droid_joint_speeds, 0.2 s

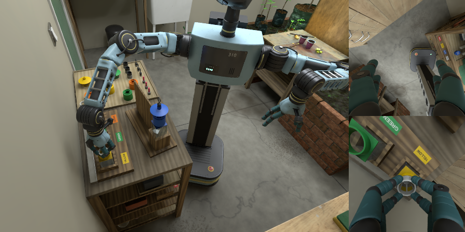R joints -62 141 22 62 -43 63 102, 558 -434 947, 0 0 -100, 26 96 0, 15, tips 20 -15 130, 19 16 130, -19 15 130, -19 -16 130. L joints 89 80 -71 133 -78 103 -36, 341 278 1072, 0 0 -100, 0 -100 0, 112, tips 19 66 131, 19 -66 131, -19 -66 131, -19 66 131. Torso joints 722. Base. Camera 984 -88 1708, -67 -9 -74, -19 98 5

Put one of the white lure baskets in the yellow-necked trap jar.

[0.02, 0.00, 0.00, 0.00, 0.00, 0.02, 0.00, 1.00, 0.000, 0.000, 0.000, 0.000, 0.000, 0.000, 0.000, 0.000, 0.000, 0.000, 0.000, 0.000, 0.04, 0.00, -0.03, -0.01, 0.02, 0.01, 0.00, 0.00, 0.000, 0.000, 0.000, 0.000, 0.000, 0.000, 0.000, 0.000, 0.000, 0.000, 0.000, 0.000, -0.006, 0.000, 0.000, 0.00]
